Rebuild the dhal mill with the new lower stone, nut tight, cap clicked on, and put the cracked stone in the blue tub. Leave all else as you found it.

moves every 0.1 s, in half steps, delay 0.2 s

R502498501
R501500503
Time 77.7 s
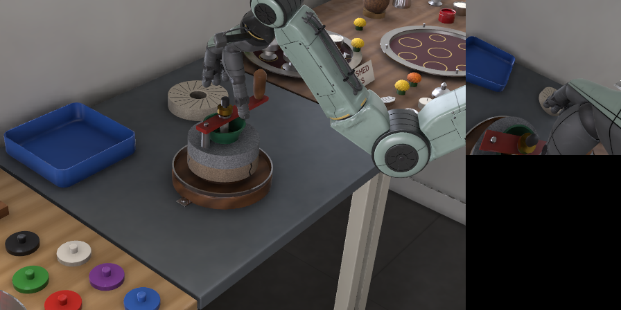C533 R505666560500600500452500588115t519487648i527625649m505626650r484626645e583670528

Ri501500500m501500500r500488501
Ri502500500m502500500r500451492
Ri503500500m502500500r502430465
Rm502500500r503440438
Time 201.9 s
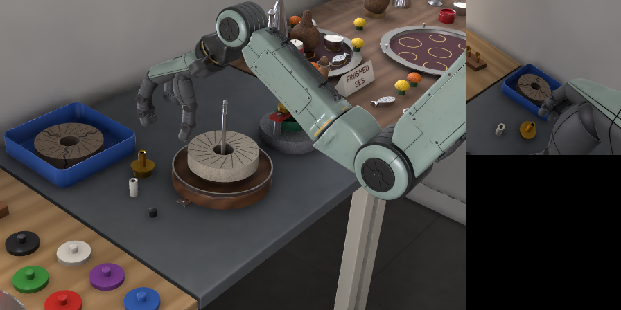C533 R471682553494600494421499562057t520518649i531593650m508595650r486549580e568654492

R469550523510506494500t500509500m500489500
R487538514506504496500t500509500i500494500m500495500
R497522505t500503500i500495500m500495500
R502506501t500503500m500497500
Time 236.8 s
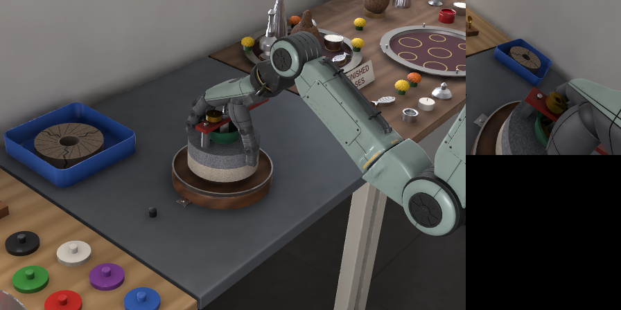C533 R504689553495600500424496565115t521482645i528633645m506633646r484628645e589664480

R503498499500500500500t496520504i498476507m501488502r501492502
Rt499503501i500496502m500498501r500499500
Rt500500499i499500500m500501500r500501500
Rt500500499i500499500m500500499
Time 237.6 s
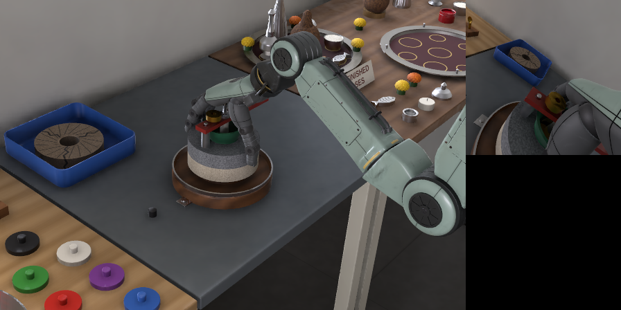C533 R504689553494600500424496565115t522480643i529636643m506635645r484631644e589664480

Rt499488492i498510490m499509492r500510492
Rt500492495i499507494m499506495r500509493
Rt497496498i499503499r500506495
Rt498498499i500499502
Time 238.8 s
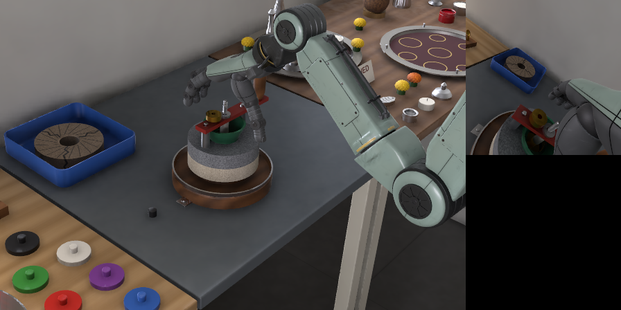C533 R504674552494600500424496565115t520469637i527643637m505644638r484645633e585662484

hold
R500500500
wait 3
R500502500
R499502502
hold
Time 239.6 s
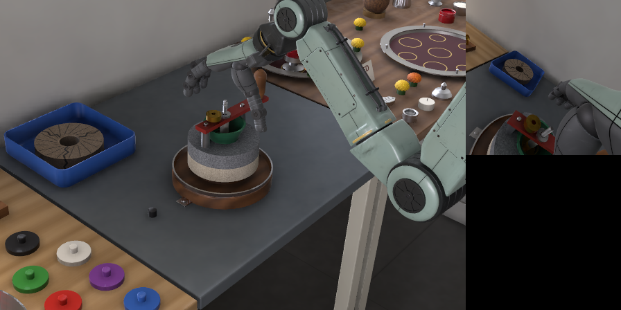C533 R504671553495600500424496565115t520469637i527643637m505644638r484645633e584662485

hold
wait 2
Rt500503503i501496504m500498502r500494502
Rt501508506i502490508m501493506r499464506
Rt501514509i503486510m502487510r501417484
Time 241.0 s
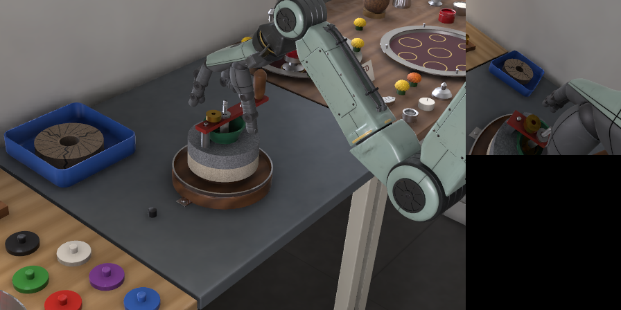C533 R504671553495600500424496565115t520489648i530625649m508625650r487549581e584662485

R483482498502476496500t500511500i501490500m500490500
R482478496500470496500t500511500i501490499m500489500
R485476490500470496500t500511500i500490499m500489500
R489478486500474496500t500511500i500490500m500489500
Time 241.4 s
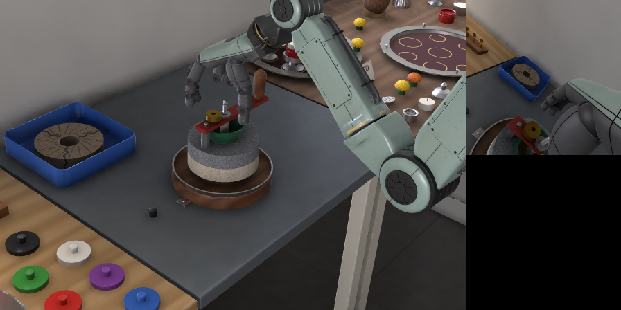C533 R501668552497600500414498551089t520504649i531612650m508613650r487548580e580659490

R494484486502478496500t500511500i500490500m500489500
R498490490501486498500t500511500i500490500m500489500
Rt500510500i500489500m500489500
Rt500508500i500489500m500489500
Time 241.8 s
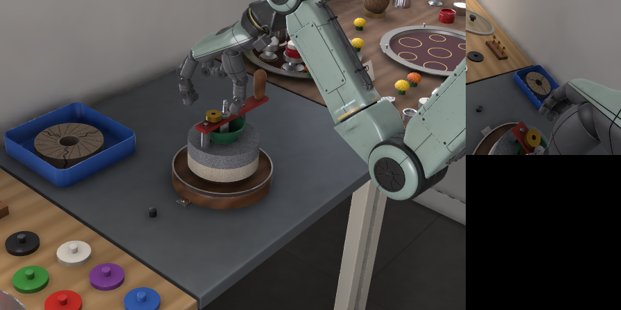C533 R499664550500600500407500536062t519518649i531599650m508599650r487548580e577658493

R500500500t500499500i500499500m500499500
Rt501513498i499493499m500493498r500500498
Rt500499500i500498500m500498500r499500500
R501502498t500501500i500495500m500496500r500500501
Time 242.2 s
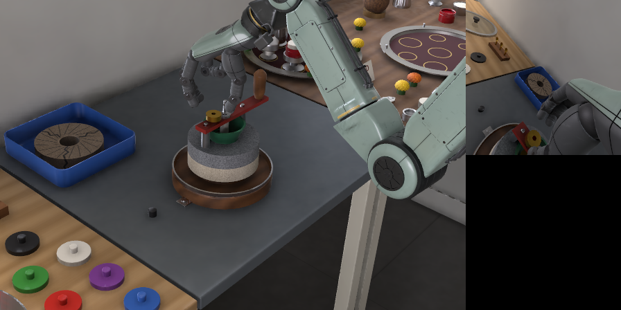C533 R499664550500600500407500536047t520524648i531591650m508591649r487548579e577658493

R501514498t500509498i500495499m500495499r500500499
R500524500t502525494i499488498m500489497r500500496
R500526500t500502500i500499500m500499500r500500499
R500522500t499489502i501504501m500504502r500500502
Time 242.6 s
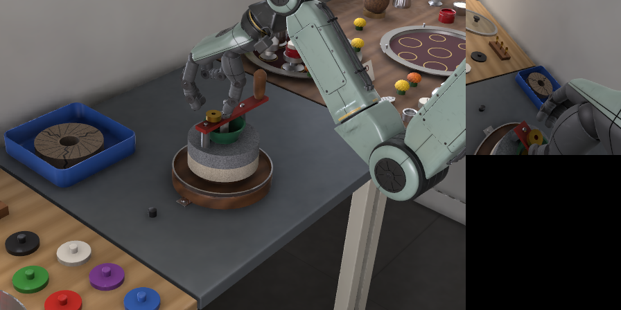C533 R499667549500600500407500536026t520537646i530582649m508582648r487549578e578658492

R500514500t499482504
Rt499487502
Rt500494501
Rt500504500i500499500m500498500
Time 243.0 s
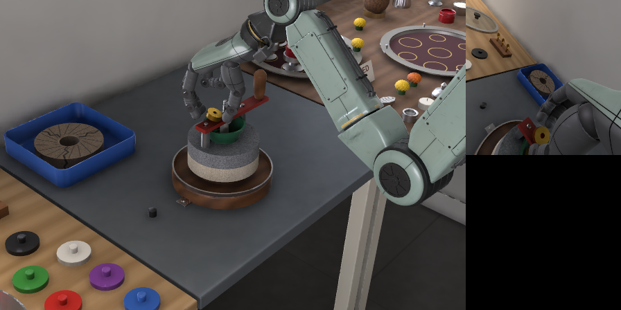C533 R499670549500600500407500536043t519524649i531586650m508586650r487548580e579659491

Rt500509500i500496500m500495500
Rt500508499
Rt500506500i500496500m500495500
Rt500505500i500496500m500495500
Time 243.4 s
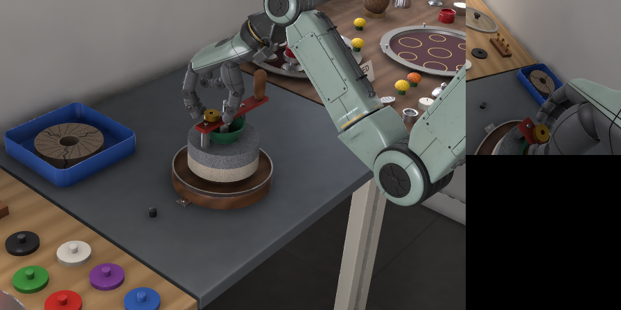C533 R499670549500600500407500536032t519531649i531583650m508582650r487549580e579659491

Ri500496500m500495500
Rt500504500i500496500m500495500
Rt500502500i500496500m500499500
Rt500500499i500496501
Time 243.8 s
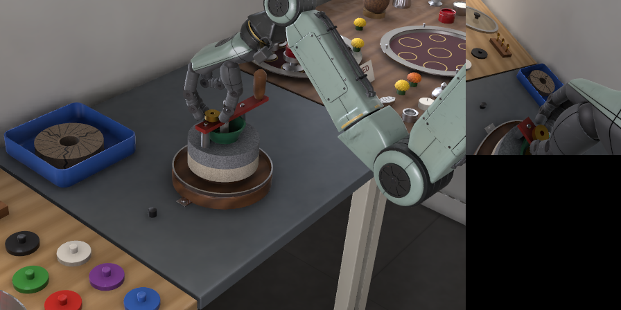C533 R499670549500600500407500536024t519535649i531578650m508577650r487549580e579659491

Ri500496500
Rt500506499i499499500m500496499
Rt501514497i499497498m500493498r500500497
Rt502517496i499496498m500493497r500500496
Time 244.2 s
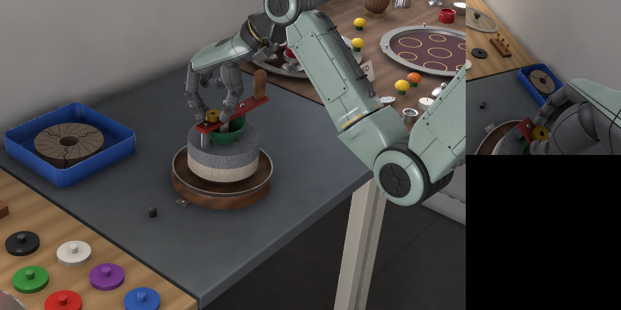C533 R499670549500600500407500536023t519534649i531576650m508577650r487549580e579659491

Rt501515496i499495498
Ri499494498m500492497r500500497
Ri499493498r500500497
Rr500500497
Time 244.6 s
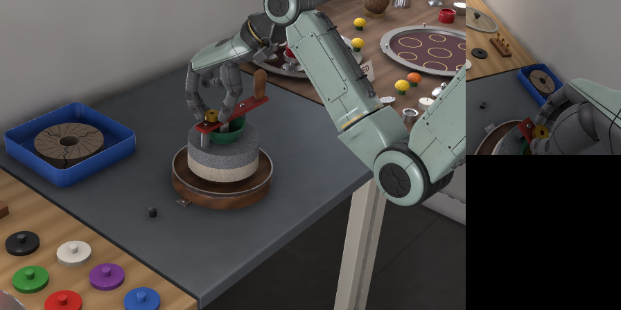C533 R499670549500600500407500536020t520537648i531576650m508577650r487549576e579659491

Rt500515496r500501497
Rr500501497
R500494500r500501497
R500476500t501516496m499491497r500501497
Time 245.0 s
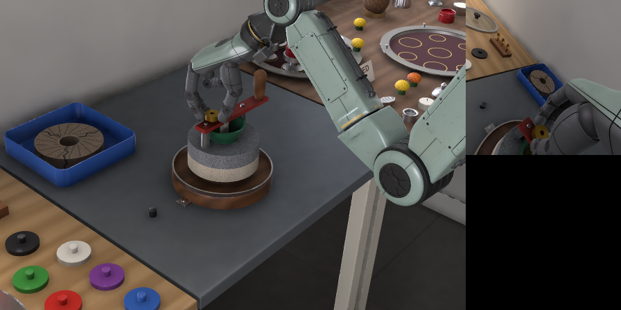C533 R499670549500600500407500536020t520537648i531576649m508576650r487549572e579659491

R500452500i499493498r500501497
R502424501t501516495r500501498
R501404503t500516495m500490496r500501499
R500398504t500518495i498492498
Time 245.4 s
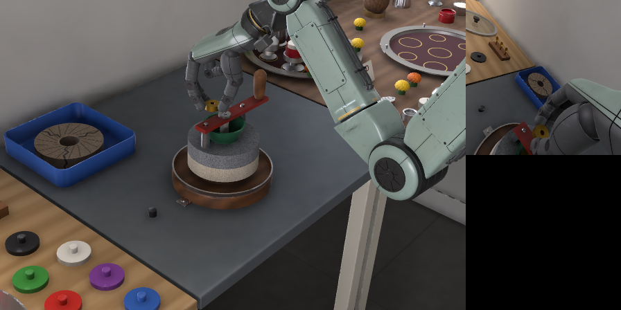C533 R499660550499600500407499536019t520538649i531576649m507577650r487551568e576657495

R501406507m500489496
R505430509499498497500
R508462511
R510504512
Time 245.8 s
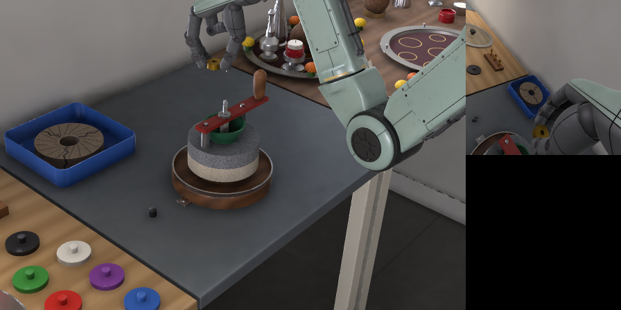C533 R500640551500600500406500535019t520538649i531576650m508577650r486551568e567649505

R512540512
R515572510
R516584508
R512574503
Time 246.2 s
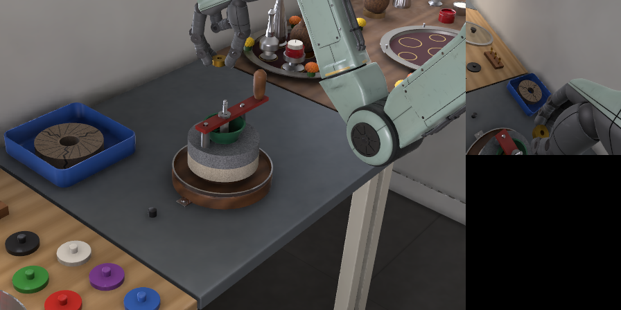C533 R502648554501600500406501535019t520538649i531576650m507576650r486551568e571652503

R508552502
R504526500
hold
hold
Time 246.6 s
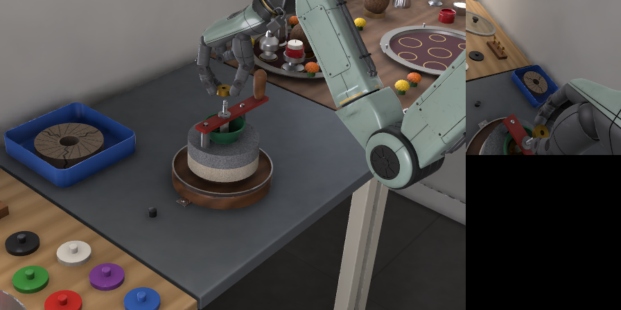C533 R504660554501600500406501535019t520538649i531576650m507576650r486551568e577656497

R503500499
R504504497
R504506495
R504508497499500502500
R503508499
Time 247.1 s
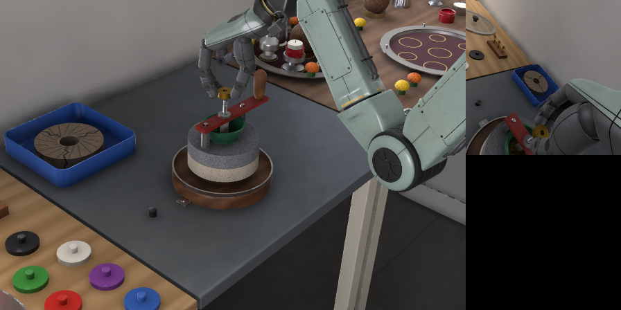C533 R505661554501600500406501535019t520538649i531576650m507576650r486551568e578657497

R502508501
R500510500
R500510500t499517494
R501510498
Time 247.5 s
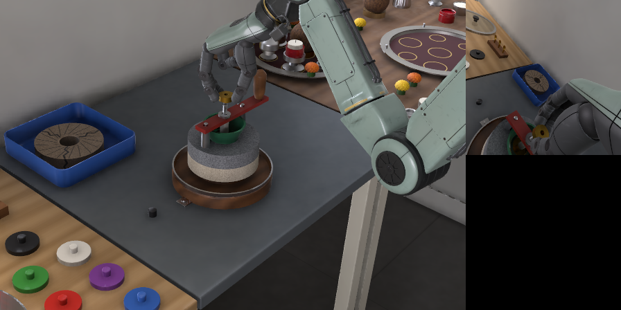C533 R505663554500600499406500535019t520538649i531576650m507576650r486551568e579657496

R501510498
R501510498
R500510500
R500510500
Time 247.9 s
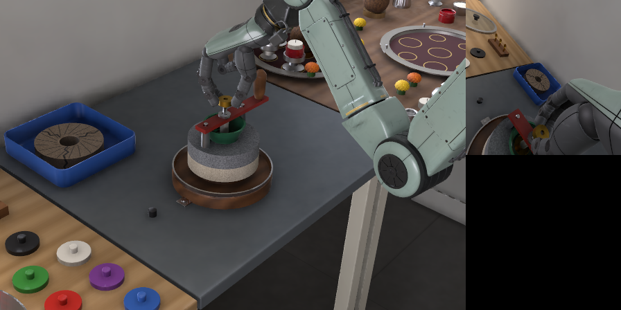C533 R505665554500600499406500535019t519538648i531576650m507577650r486551568e580658495

R500510500
R500508500
hold
hold
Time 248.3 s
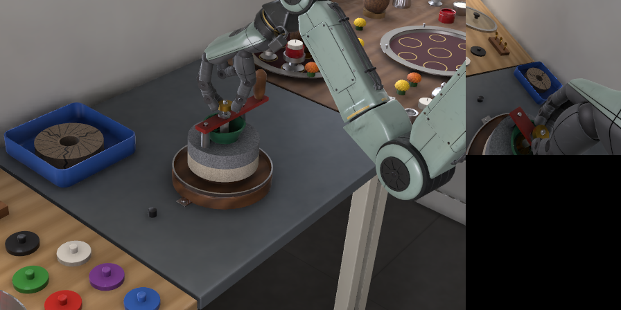C533 R505667554500600499406500535019t519538648i531576650m507577650r486551568e580658494

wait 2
Rt500516495
Rt500508498i500496499m500495498
Rt500499500i500501500m500500501
R503500499m500501500
R503500499
Rt500499500i500501500m500501499
Ri500501500m500501500
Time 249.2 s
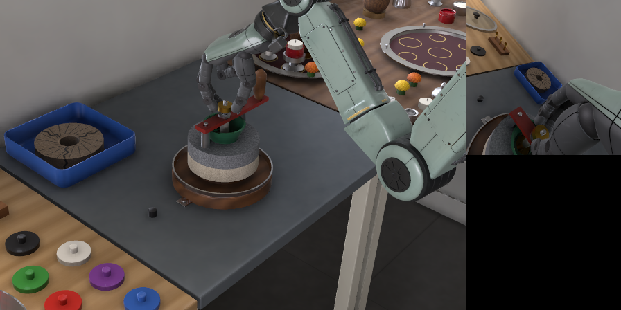C533 R505667554500600500406500535023t519536649i531577650m507578651r486551568e581659493

Rt500495500i499505500m500505500r500499501
Rt500491500i499510500m500509500r500498506
Rt500489500i499514499m501511499r500497508
Rt500488500i500512500m501510499r500498508
Rt501488500i501510500m501509500r500499506
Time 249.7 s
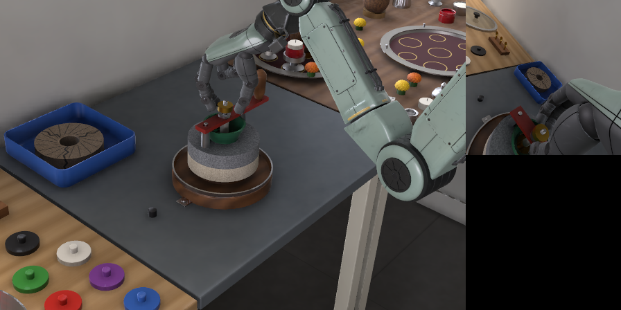C533 R505667554500600499406500535040t519528649i530587650m508587650r487549573e581659494

Rt501488500i501509500m500510500r500500504
Rt500488500i500510500m500511500
Rt500490500i500509500m500510500
hold
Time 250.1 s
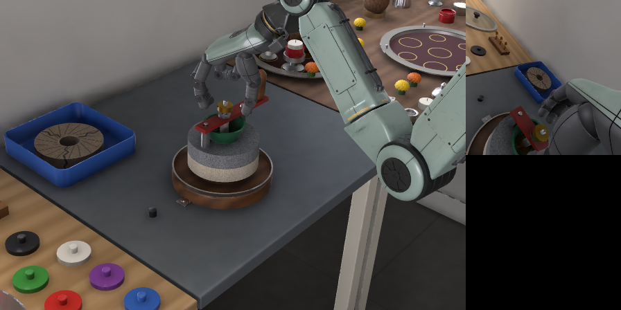C533 R505667554500600499406500535068t519513649i531600650m508600650r487548579e581659494

hold
hold
hold
R492502503500500496500
R481508506498500490500
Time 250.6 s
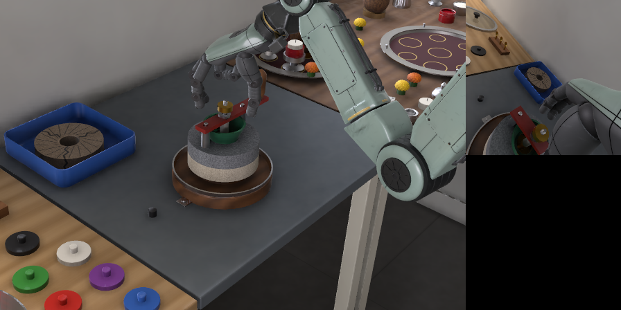C533 R505667554500600499406500535079t519507649i531606650m508606650r487548579e581659494

R472512511495500487500
R466514515494500484500
R468514516494500484500
R474512512495500487500
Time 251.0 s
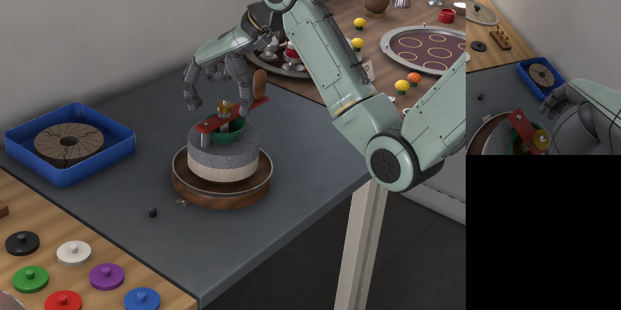C533 R500670556510599496407510535079t519507649i531606650m508606650r487548579e574655498

R478506500497500492500
R479502488
R474500485t501506501
R468500493t501508501
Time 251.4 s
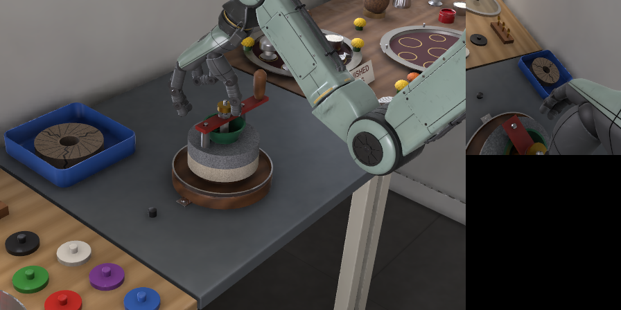C533 R496672556517598494408518534086t518500648i531606650m508606650r487548579e568651501

R466500506t500511501
R472498517t498513501
R482498527t496512500
R493500532t494508499
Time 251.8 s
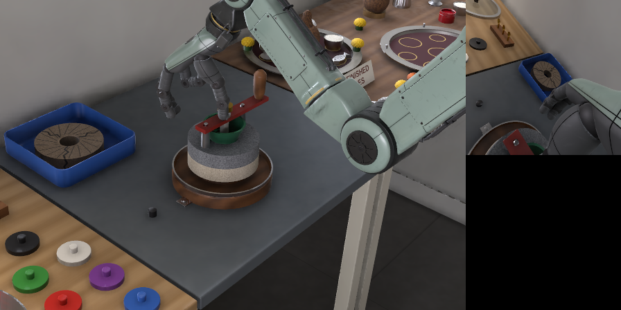C533 R489672556517598494408518535078t525508649i531606650m508606650r487548579e565649501

R508500530t493503499
R519498525t494499500
R523498516t496496500
R528500507t497493500
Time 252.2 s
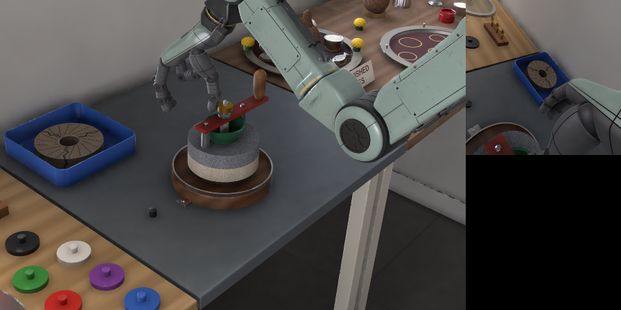C533 R490672562517598494408518535071t519516648i531606650m508606650r487548579e564647505

R529500494500500500500t499492500
R528500484t501490500
R520500477t503489500
R509500469t506491500
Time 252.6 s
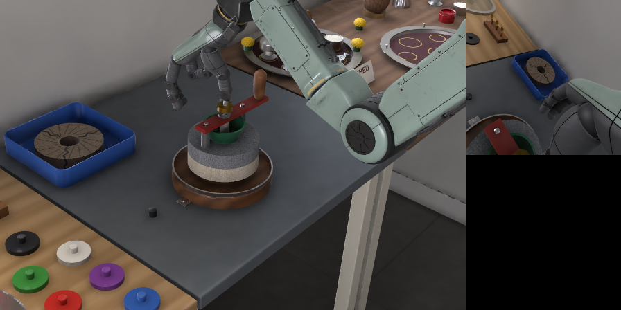C533 R496672562516598494408518534076t513510648i531606650m508606650r487548579e567649504

R497500465t508494500
R485500471t509498500
R474500481t509502501
R467500491t506505501
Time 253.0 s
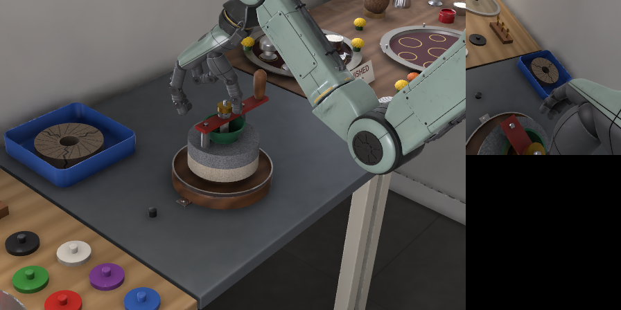C533 R496672556517598494408518534087t517499648i531606650m508606650r487548579e569651501

R469500505t503507501
R473500514t500509501
R482498523t497510500
R492498530t494509500
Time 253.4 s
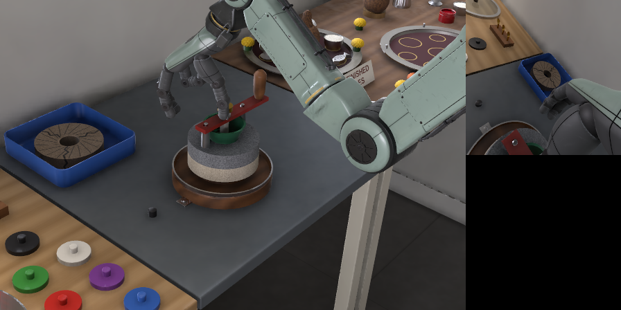C533 R489672556517598494408518535083t527503649i531606650m508606650r487548579e565649501

R505498531t492506500
R517500528t489503500
R526500519t490498500
R531500509t492494499
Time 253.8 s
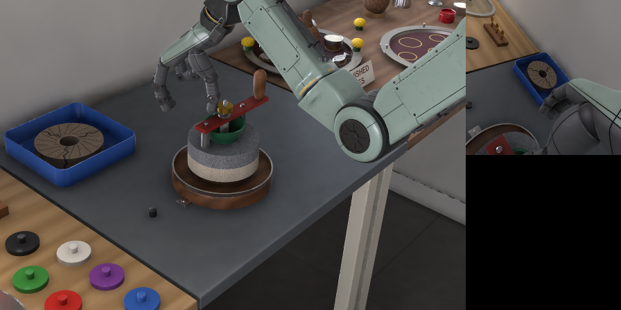C533 R490672562517598494408518535071t521515649i531606650m508606650r487548579e564647505

R531500495t495492499
R528500483t498490499
R519500474t502491500
R508500470t505492500
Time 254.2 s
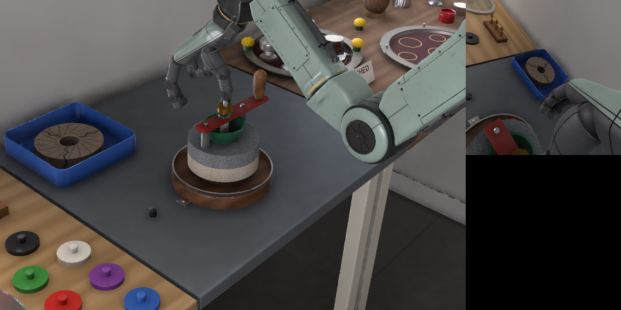C533 R496672561516598494408518535077t512510648i531606650m508606650r487548579e567649504

R495500469t507494501
R485500471t509498501
R477500480t510502501
R469500490t509506501
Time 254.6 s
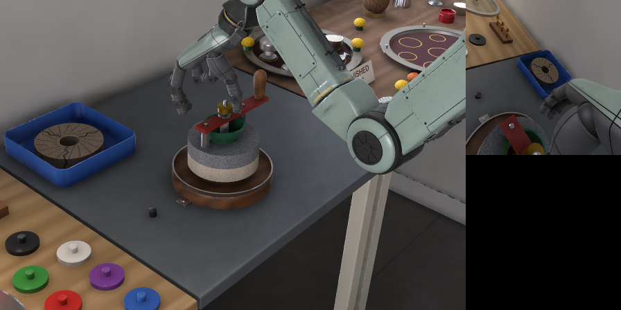C533 R495672556517598494408518534088t516498648i531606650m508606650r487548579e568651501

R467500504t505508501
R471500515t501510501
R480498523t498510501
R492498530t495509500
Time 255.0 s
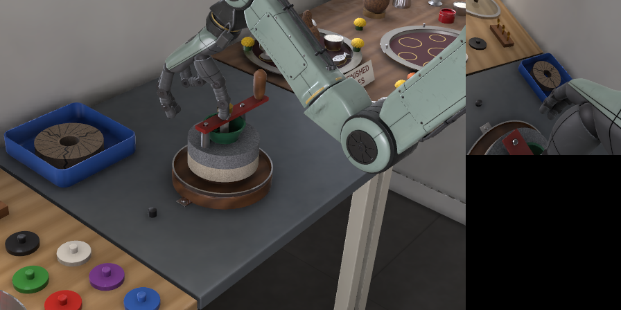C533 R489672556517598493408518535085t526502649i531606650m508606650r487548579e565649502

R506498529t493506500
R517500528t490502500
R526500519t490498500
R531500509t492494499
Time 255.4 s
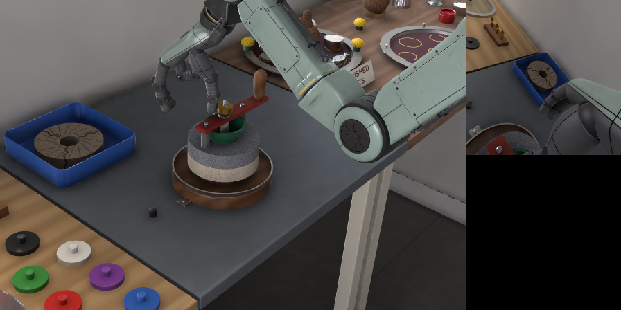C533 R489672562517598494408518535072t524515649i531606650m508606650r487548579e564647505

R531500495t495491499
R528500483t498489499
R519500474t501490500
R508500470t504491500
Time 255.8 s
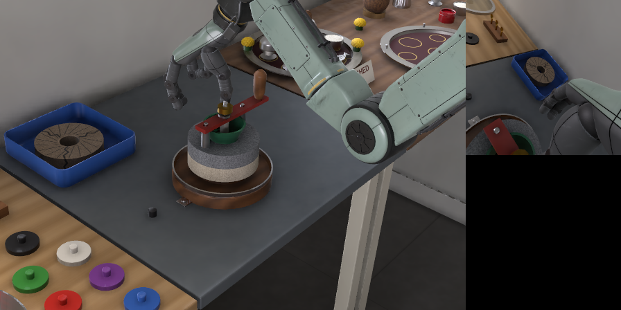C533 R495672562516598494408518535075t513511648i531606650m508606650r487548579e568650504

R495500469t507494501
R484500472t509498501
R477500480t509502501
R469500490t508507501
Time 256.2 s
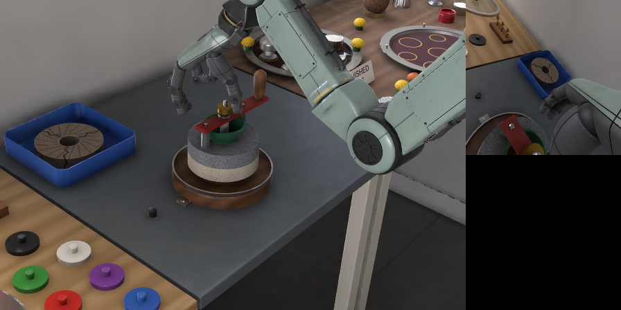C533 R495672556517598494408518534089t516497648i531606650m508606650r487548579e568651501

R468500502t505509501
R472500516t501511501
R482498524t498511501
R492498530t495510500
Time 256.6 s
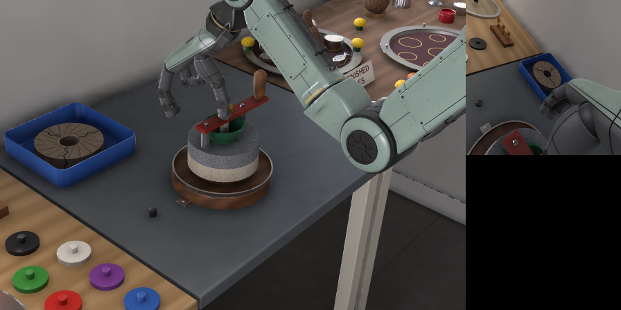C533 R489672556517598493408518535083t527503649i531606650m508606650r487548579e565649502

R499498524t492506500
R503500512t490502499
Rt492499500
Rt494496500
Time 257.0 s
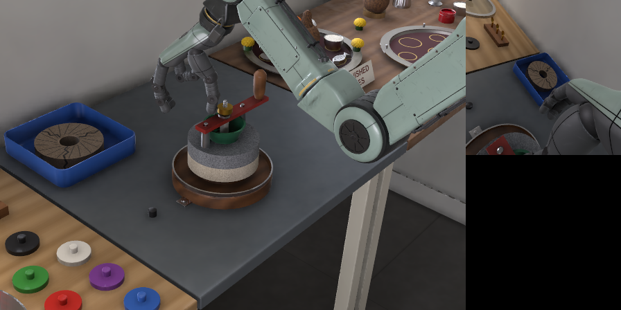C533 R488672560517598493408518535073t522513649i531606650m508606650r487548579e563647504

Rt497495500
Rt497494500
R504500502t498493499
R506500505t498492499
